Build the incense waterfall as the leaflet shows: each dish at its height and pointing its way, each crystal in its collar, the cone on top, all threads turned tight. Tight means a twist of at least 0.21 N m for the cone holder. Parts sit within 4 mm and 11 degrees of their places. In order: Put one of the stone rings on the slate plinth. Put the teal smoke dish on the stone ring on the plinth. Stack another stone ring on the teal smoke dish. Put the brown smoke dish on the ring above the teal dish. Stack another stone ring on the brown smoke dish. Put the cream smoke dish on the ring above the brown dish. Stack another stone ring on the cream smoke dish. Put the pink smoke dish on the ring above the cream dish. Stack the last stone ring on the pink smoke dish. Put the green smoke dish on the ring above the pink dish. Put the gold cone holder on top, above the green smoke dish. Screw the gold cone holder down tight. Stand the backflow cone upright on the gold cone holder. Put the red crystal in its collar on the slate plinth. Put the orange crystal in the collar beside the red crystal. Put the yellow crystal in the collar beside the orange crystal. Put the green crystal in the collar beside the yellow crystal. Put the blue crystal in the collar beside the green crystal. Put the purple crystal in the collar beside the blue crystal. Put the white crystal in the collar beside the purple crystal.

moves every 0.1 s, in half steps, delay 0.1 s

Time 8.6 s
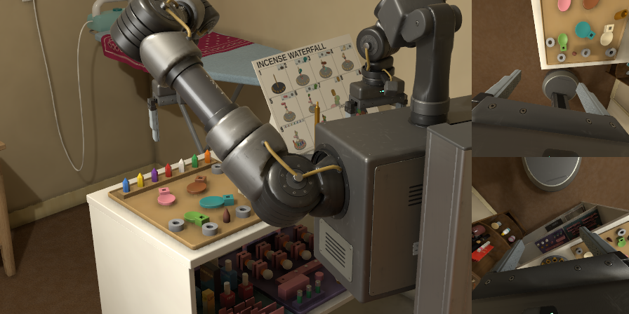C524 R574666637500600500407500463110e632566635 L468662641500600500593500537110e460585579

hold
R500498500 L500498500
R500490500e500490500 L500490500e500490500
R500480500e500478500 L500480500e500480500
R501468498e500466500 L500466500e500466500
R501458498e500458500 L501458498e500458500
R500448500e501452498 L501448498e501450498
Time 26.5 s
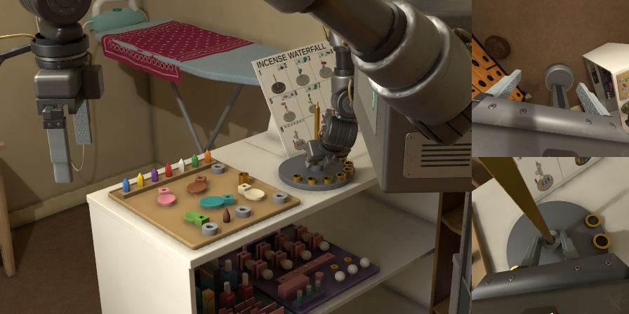C524 R551722728480570569596500528044e563607699 L447602473500600500502500600110e501525442

hold
hold
R502490491
R507478480
R504466464498494499500
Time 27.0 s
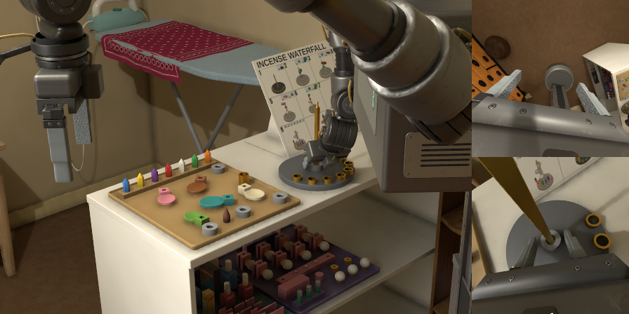C524 R551722728480570569596500528053e563607699 L447602473500600500502500600110e501525442

R493462452498482499500
R469464434497466500496e520494501
R439468420499448502500e514510499
R409474410500430500492
R385484410500420500500
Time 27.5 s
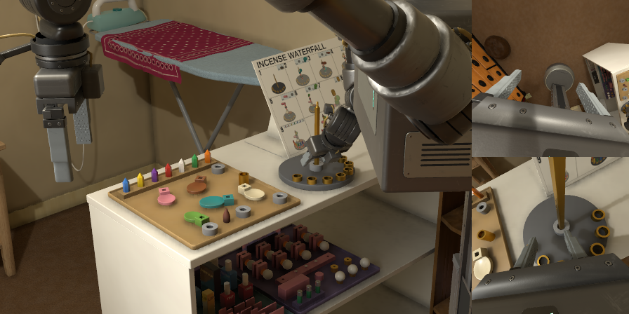C524 R547714715468571562589500545053e567603700 L447602473500600500502500600110e501525442

R374494417500414500496
R367502424499412502500
R366508429498412499500
R364510432498414499500
R371510435498420499500
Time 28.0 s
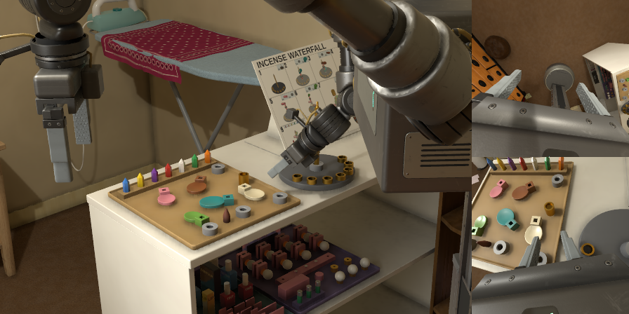C524 R518713696437572529542499591041e565604700 L447602473500600500502500600110e501525442

R383508443498428499500
R407508455498444499500
R432504469498462499500
R460502482498480499500
R484500491
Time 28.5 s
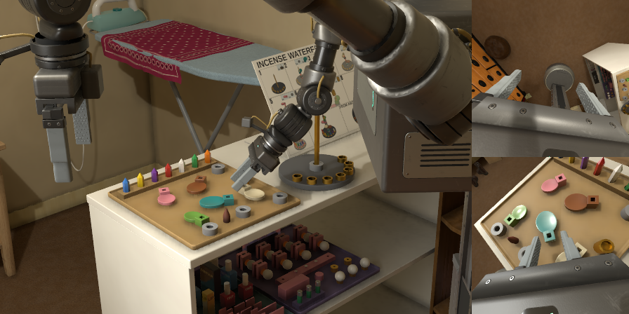C524 R493715685432573494491500600041e559605699 L447602473500600500502500600110e501525442

R497500497500496500500
hold
R500500500
hold
hold
hold
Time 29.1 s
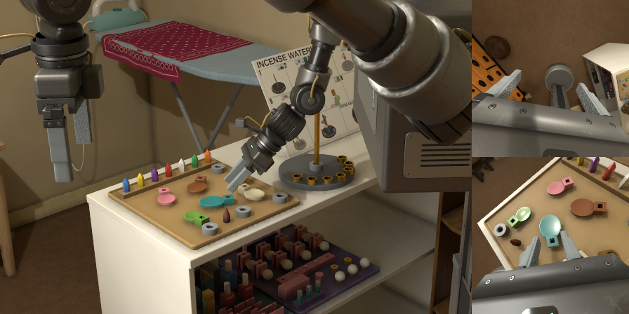C524 R491715684432573491487500599041e558605699 L447602473500600500502500600110e501525442

R500514500
R498530499e477522491
R500544497e472534487
R498546499
R500540500
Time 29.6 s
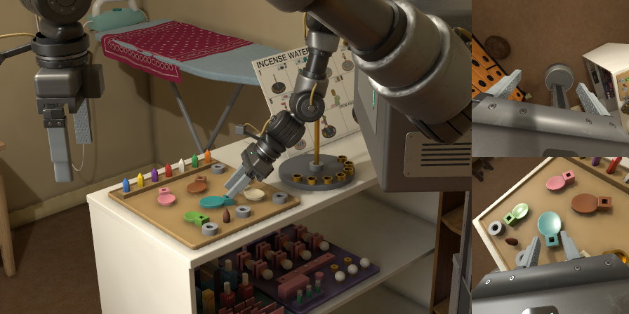C524 R491720683432573491487500599041e555609697 L447602473500600500502500600110e501525442

R500526500500502500460
R500514500
hold
hold
hold
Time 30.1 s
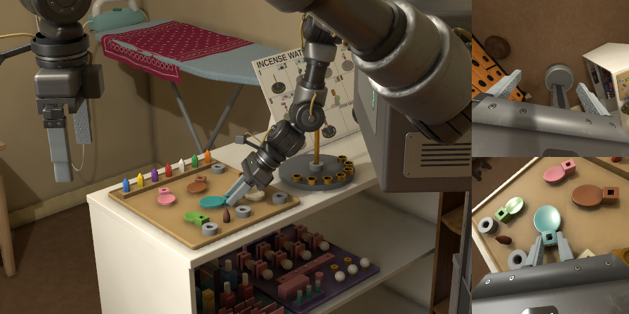C524 R491725683432573491488500599025e552614695 L447602473500600500502500600110e501525442

hold
R500496500
R502480501
R506460505500504500500
R524442518500514500500
R544430532500524500500
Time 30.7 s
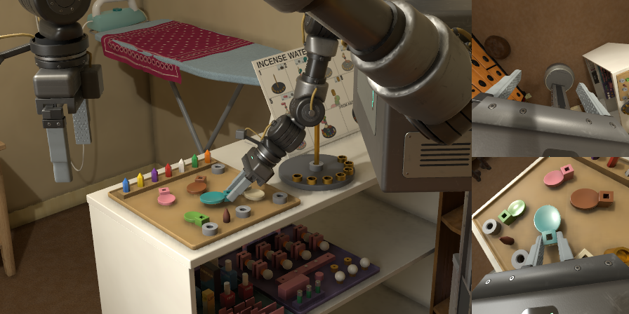C524 R492721684432573493489500599025e554611697 L447602473500600500502500600110e501525442

R566420548500536500500
R580410560500546500500
R588406567499552502500
R591406569499556502500
R592410568500556500500
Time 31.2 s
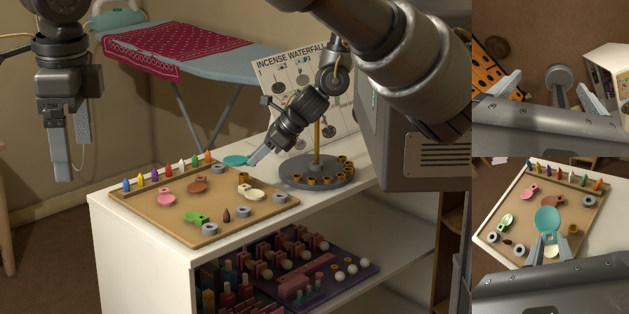C524 R508701697434573515523500597025e568593701 L447602473500600500502500600110e501525442

R595410567500558500500
R595412567502556501500
R596416566502554501500e570414483
R592422562500548500500
R581432553500540500500
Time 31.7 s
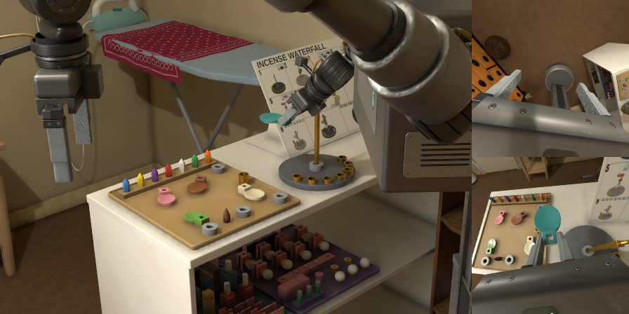C524 R531681712447573543563500577025e584572700 L447602473500600500502500600110e501525442

R561450539500528500500
R540466524500518500500
R521482512
hold
hold
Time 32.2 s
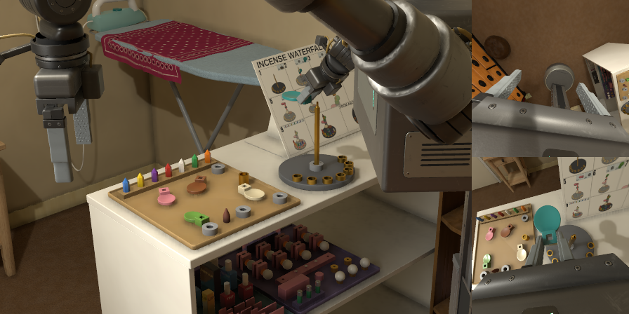C524 R542671719456573552576501564025e593560695 L447602473500600500502500600110e501525442

hold
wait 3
R517500514
R534502528
R547504540
R547510540
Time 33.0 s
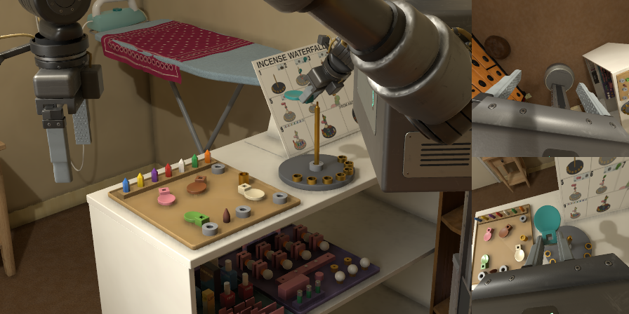C524 R545671722456573552576500565025e593559695 L447602473500600500502500600110e501525442

R534522528
R515534513
R502540501
R498544499501500498500
R500560500
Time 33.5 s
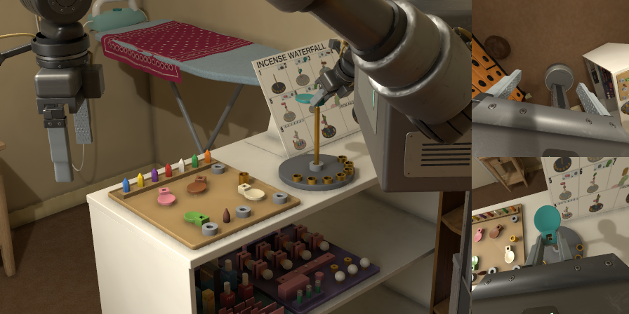C524 R551677727456573552576501565025e592563697 L447602473500600500502500600110e501525442

R500580500e441582523
R499598502e417600524
R499604502e415610517
R499606502
R499604502
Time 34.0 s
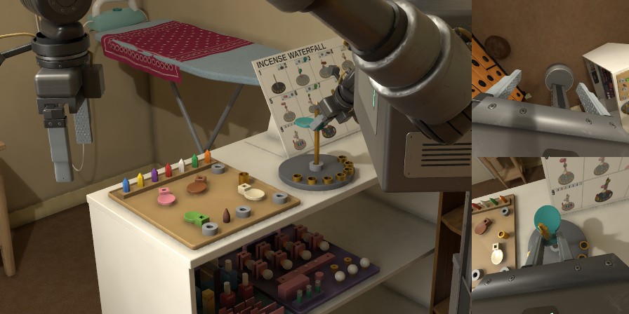C524 R551696727456573552576500565025e578582701 L447602473500600500502500600110e501525442

R500594500e468596491
R500580500e483580489
R502560501
R500538500
R500516500
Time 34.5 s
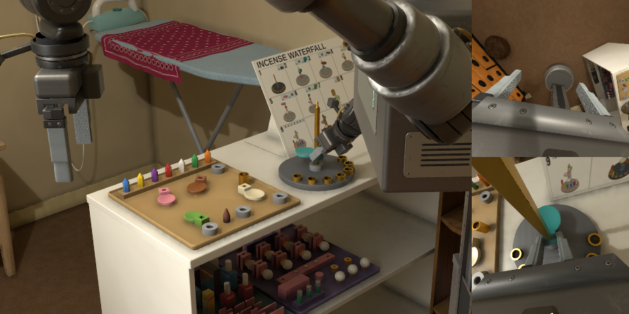C524 R551717727456573552576500565025e570604700 L447602473500600500502500600110e501525442

R500506500
hold
hold
hold
R500504500500500500515
hold
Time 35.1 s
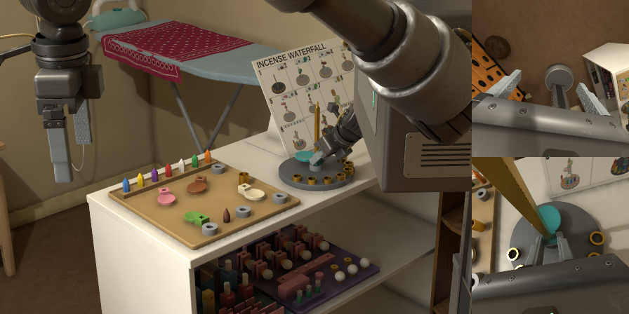C524 R551719727456573552576500565025e570606699 L447602473500600500502500600110e501525442

hold
hold
hold
hold
R505488494
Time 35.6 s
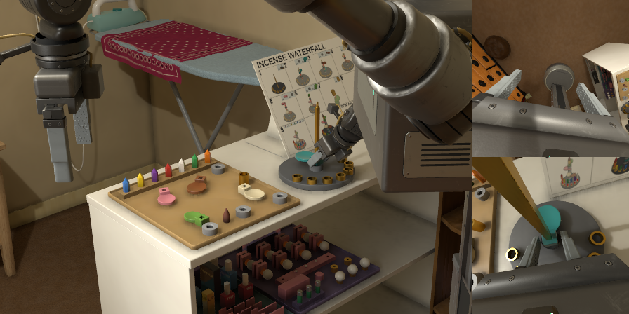C524 R551719728456573552576500565040e570607699 L447602473500600500502500600110e501525442

R514474483
R508462460500496500503
R483458430500490500500
R447462411502482501504
R415476399502476501500
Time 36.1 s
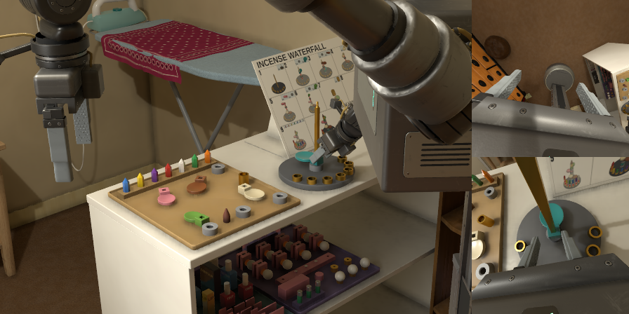C524 R552713721455573551575500566043e571602700 L447602473500600500502500600110e501525442

R398486401502474504500
R392492398500472503500
R391492400500472503504
R392492398500472503500
R392494398502472504500e464536490
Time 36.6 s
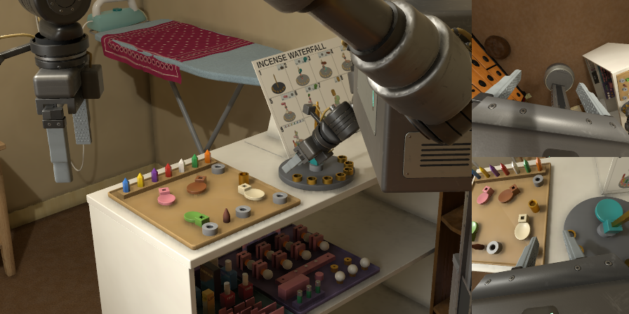C524 R529710697444572542560500580048e568605700 L447602473500600500502500600110e501525442

R394496397502472504500
R398502403500472503504
R409514412500474503500
R429526432500476503500
R457532455502482501500
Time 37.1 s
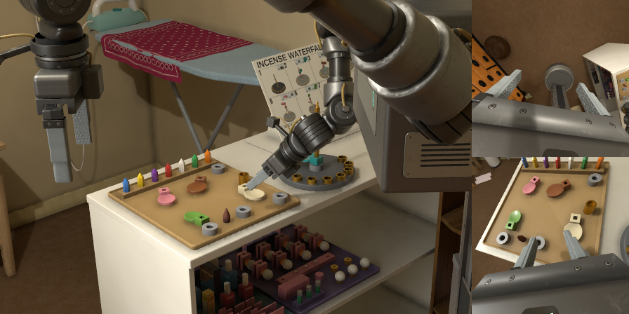C524 R505710674435570529540500591052e559614697 L447602473500600500502500600110e501525442

R481526479500488500500
R494516492
hold
hold
hold
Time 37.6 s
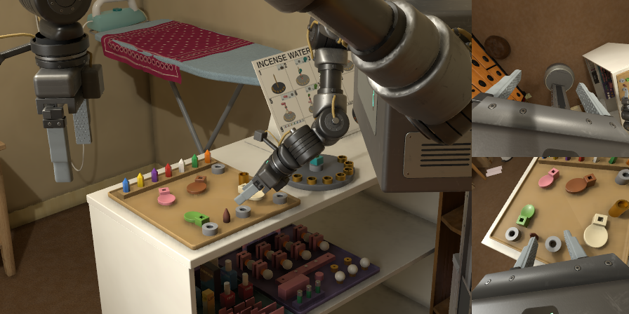C524 R499715668432570523532500595052e556619694 L447602473500600500502500600110e501525442

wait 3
R500514500
R500530500
R500544497
R498546499
R500538500
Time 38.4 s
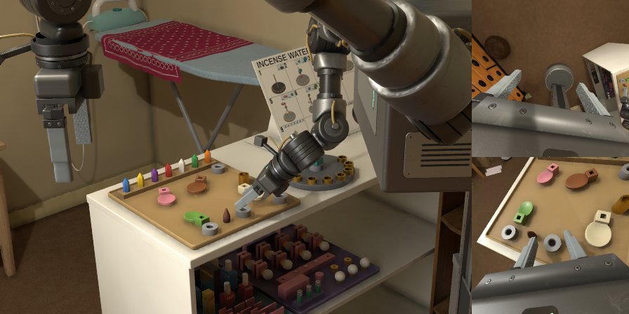C524 R499719668432570523532500595052e555622693 L447602473500600500502500600110e501525442

R501528498500500500460
R501514498500500500460
R501506498500500500460
R500500500500500500460
R500500500500500500490
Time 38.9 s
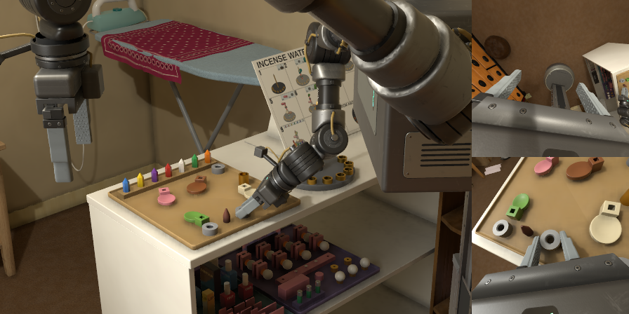C524 R499725668432570523532500595037e554626691 L447602473500600500502500600110e501525442

R500500500500500500490
R500496500500500500490
R502478501
R505454507502502501500e503468515
R527430530500512500500
R551418557500524500500
R572414579500532500500
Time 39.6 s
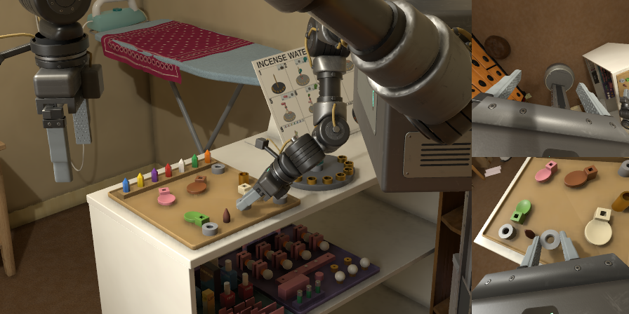C524 R501718670433570525534500594036e555621693 L447602473500600500502500600110e501525442

R579414586502534501500
R581416590502536501500
R581416590500536500500
R583416591500536500500
R582416588500536500500
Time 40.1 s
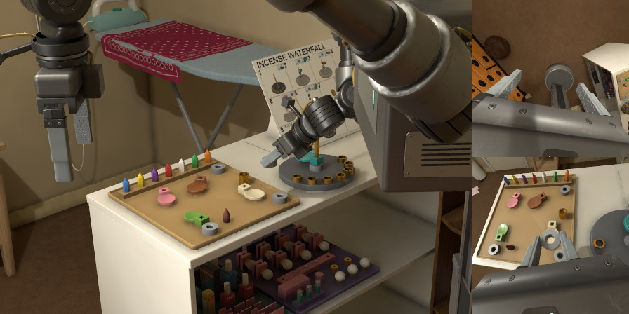C524 R519698689442570542558500581036e567601700 L447602473500600500502500600110e501525442

R582416588500536500500
R581418587500536500500
R575424579500532500500
R567432570500528500500e544398482
R550448550500522500500
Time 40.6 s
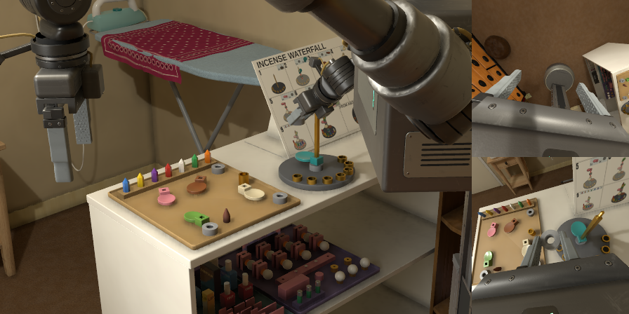C524 R538679710456570557579500561036e578574701 L447602473500600500502500600110e501525442

R536466535500516500500
R519482518
hold
hold
hold
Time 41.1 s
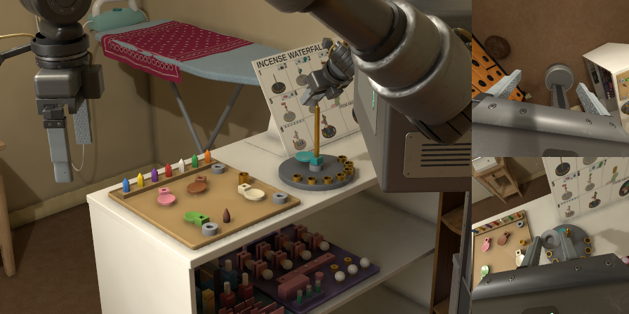C524 R545671718462570561585500552036e583562698 L447602473500600500502500600110e501525442

hold
hold
hold
R510500516
R518502534
R528504553
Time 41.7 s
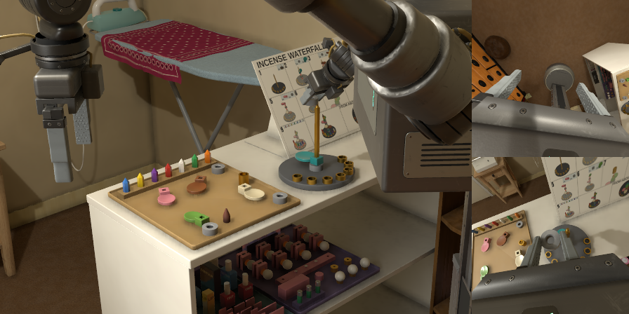C524 R546671719462569561585500552036e583562698 L447602473500600500502500600110e501525442

R530508554
R522518539
R511530518
R502536504
R500540500
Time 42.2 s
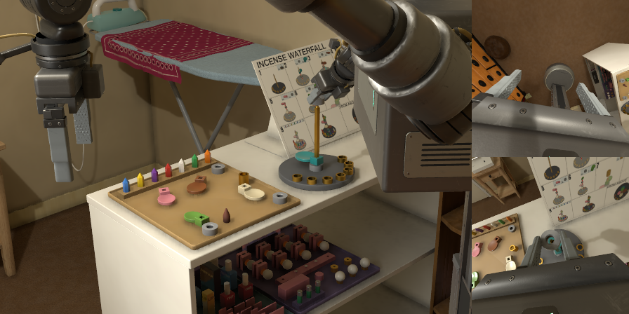C524 R551675728462570561585500552036e582563698 L447602473500600500502500600110e501525442

R500552500
R500568500
R500584500
R501592498
R500598497
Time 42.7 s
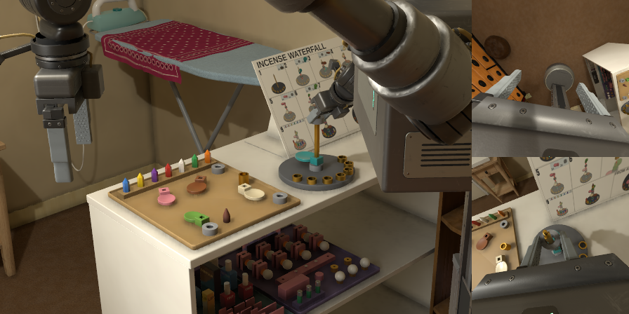C524 R551690728462570561585501552036e578577701 L447602473500600500502500600110e501525442

R501596498
R498584499
R501570498
R501552498
R501534498
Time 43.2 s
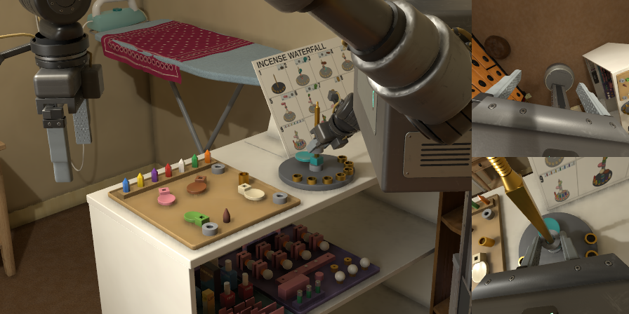C524 R551712728462569561585500552036e570601700 L447602473500600500502500600110e501525442

R500518500
hold
hold
hold
hold
R501504498500500500516
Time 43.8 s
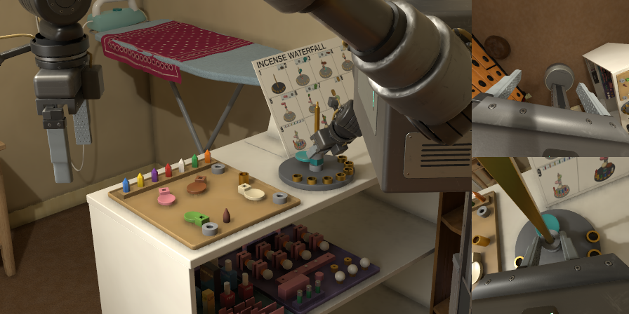C524 R551714728462569561585500552036e570603700 L447602473500600500502500600110e501525442

hold
hold
hold
hold
hold
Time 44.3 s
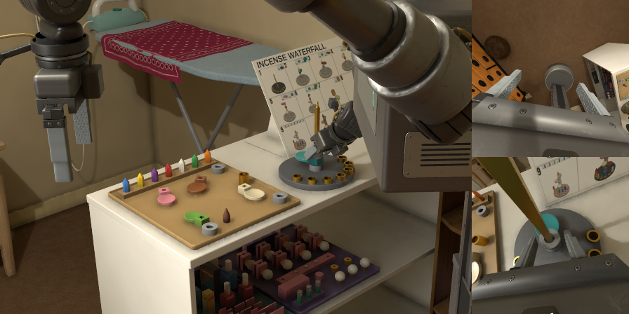C524 R551714728462569561585500552052e570603700 L447602473500600500502500600110e501525442

R504490493
R510478482
R512470471498502499500
R506470465498506499500
R483472455497512497497
R456474437493520496500
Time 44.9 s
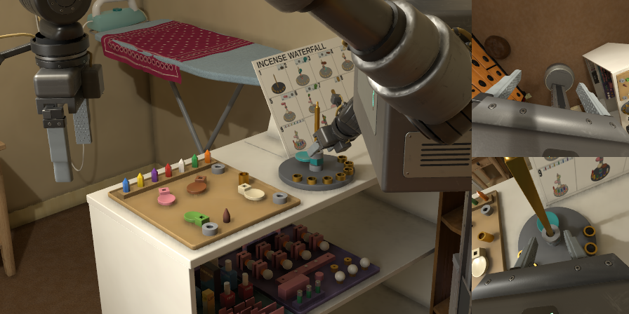C524 R552709723464570562586500550052e571598701 L447602473500600500502500600110e501525442

R437480436491522495500
R430488446490522497500
R435494466493520496500
R438496474493520496495
R437498481493520496500
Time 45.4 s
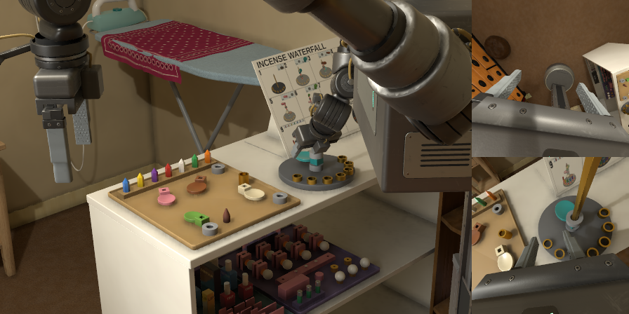C524 R540706711476574562593500536049e569594701 L447602473500600500502500600110e501525442

R435502490491520498500
R433506496491520498500
R430508499491522498497
R412512504490530497500e418548483
R392518510487536497500
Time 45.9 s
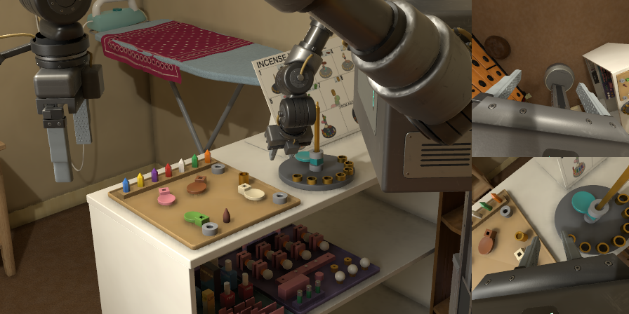C524 R524706708486579560598501522041e561599700 L447602473500600500502500600110e501525442

R376520513486540498500
R371524513486540498500
R371524513484540500500
R371524513484536500500
R382522513489530501500
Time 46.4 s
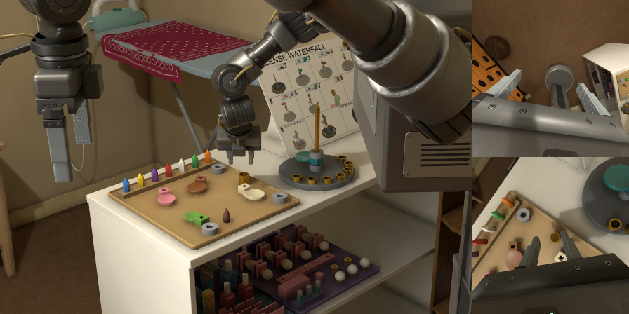C524 R497711711504585553600500491041e537611692 L447602473500600500502500600110e501525442

R394518510493522502500
R420514508496512502500
R444508507
R472506505
hold
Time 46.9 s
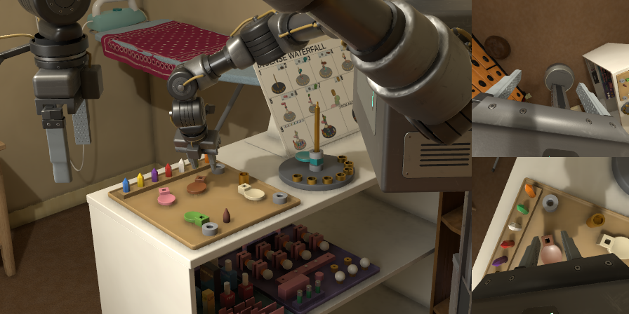C524 R474715714512588545597499475041e516619678 L447602473500600500502500600110e501525442

hold
R499500502
hold
hold
hold
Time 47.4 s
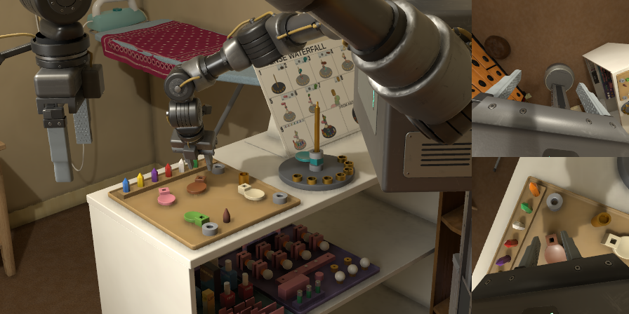C524 R473715714512588546597500476041e515619676 L447602473500600500502500600110e501525442

hold
hold
R500514500
R500530500
R498544499
R497544500
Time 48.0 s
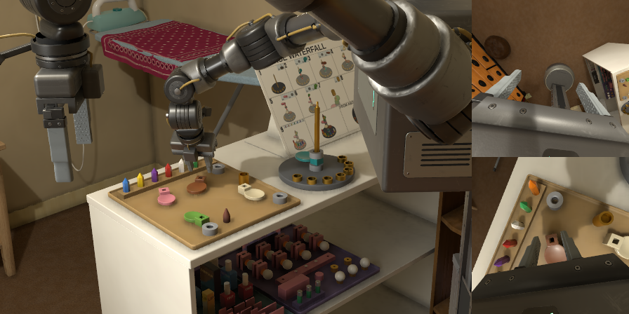C524 R473718714511588545597500476041e514621675 L447602473500600500502500600110e501525442

R498540499500498500500
R500528500500498500460
R500514500500500500460
R500504500500500500460
R500500500502500501467
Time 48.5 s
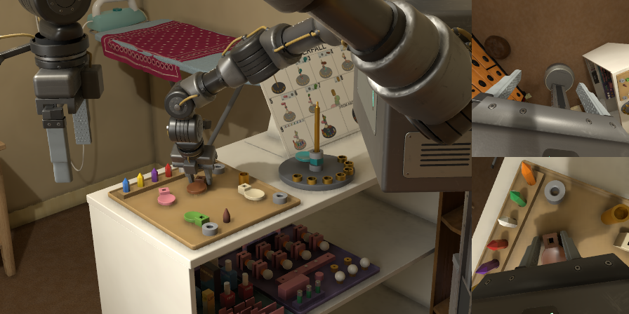C524 R472726714512588545597500476033e511627669 L447602473500600500502500600110e501525442

hold
hold
R502496501
R502480501500496500500
R507458504500492500500
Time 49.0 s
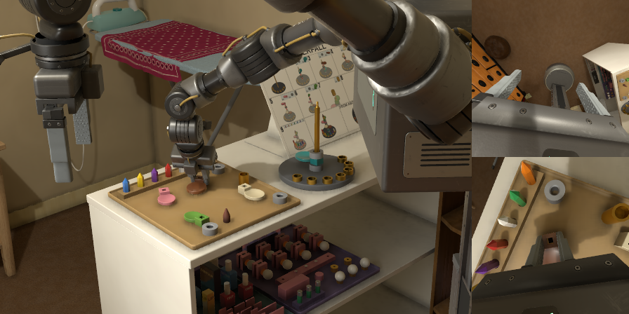C524 R472726714511588546597500476025e511626669 L447602473500600500502500600110e501525442

R523440509500476500500
R544432513498460499500
R564424520498440499500
R577416521498426499500
R586412523500416500500
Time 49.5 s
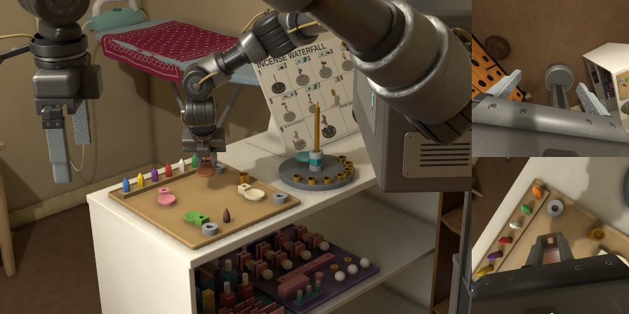C524 R479713716500588547600500500025e528614687 L447602473500600500502500600110e501525442

R585414517499414502500
R584416516499412502500
R579418515498410499500
R579420515500410500500
R579422515500410500500e627410495
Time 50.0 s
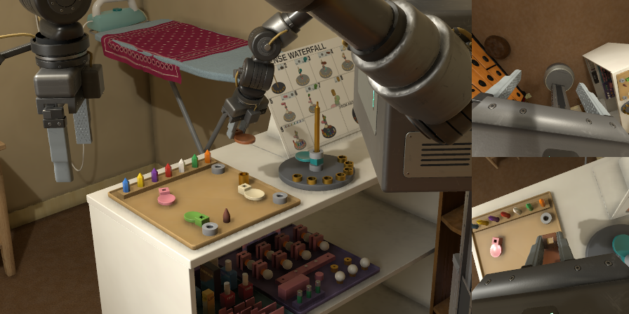C524 R498693721471588537578499563025e565589702 L447602473500600500502500600110e501525442

R583424513499410502500
R585426511499410502500
R595434515499410502500
R602442516500410500500
R614458520500410500500
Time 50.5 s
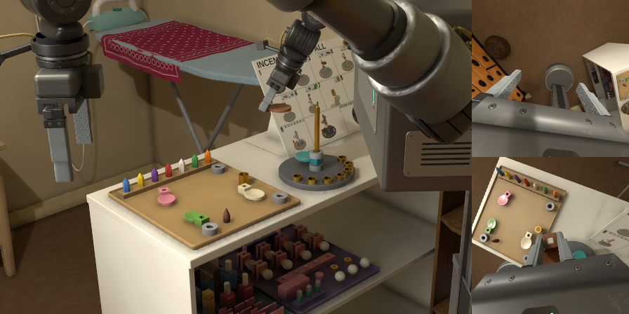C524 R518676724454588508517500598025e590570698 L447602473500600500502500600110e501525441

R622474520500410500500
R625490522500416500500
R619502520500426500500
R595508518500444500500
R569508511500462500500
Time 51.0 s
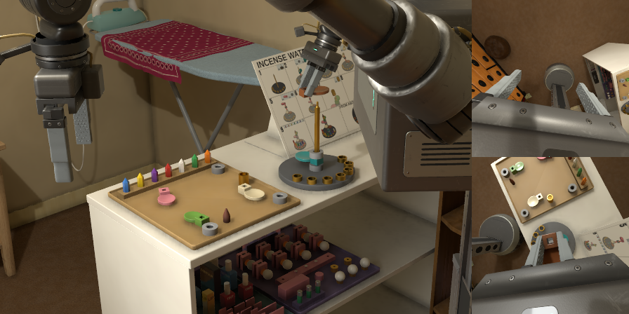C524 R545671728459588477451500587025e592563697 L447602473500600500502500600110e501525441

R539504507500478500500
hold
hold
hold
hold
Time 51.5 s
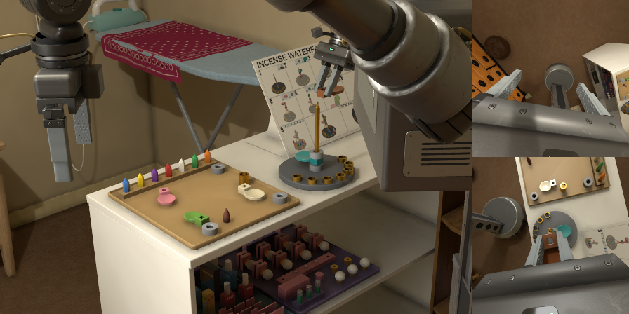C524 R555672730464588470436500576025e590565698 L447602473500600500502500600110e501525441

R502500501
hold
hold
hold
R488500487
R475504476
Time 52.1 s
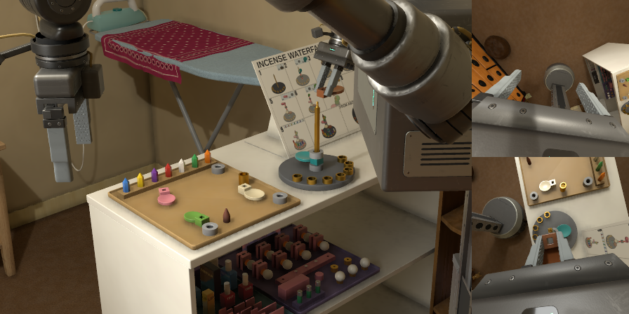C524 R555672730464588470436500577025e590565698 L447602473500600500502500600110e501525441

R475516476501498498500
R485528487e496520505
R494534495e496530507
R498538499
R501544498
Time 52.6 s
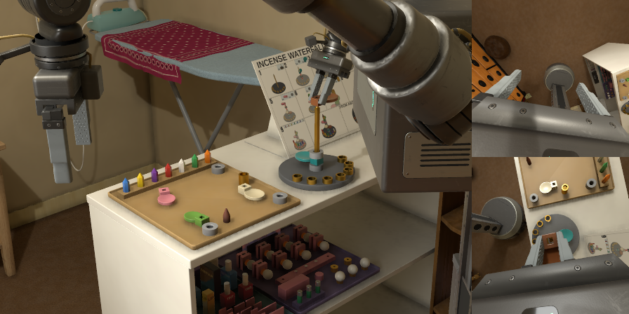C524 R551677726464588470435500576025e589567698 L447602473500600500502500600110e501525442

R500556500
R501572498
R501582498
R501572498500500500500
R503554500
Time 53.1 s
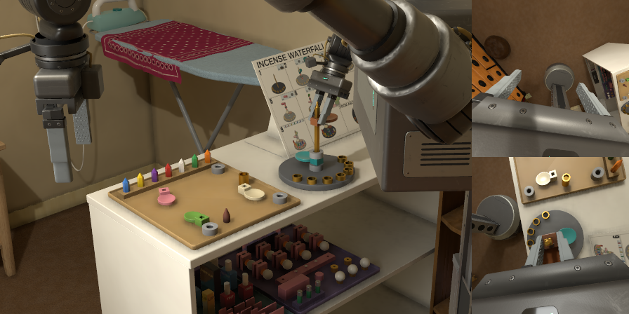C524 R550692726464588470435500576025e584578700 L447602473500600500502500600110e501525441

R503538500
R501532508504502498500e464538506
R501532508e443552502
R500534506501500498500e430574499
R500540503e444588495
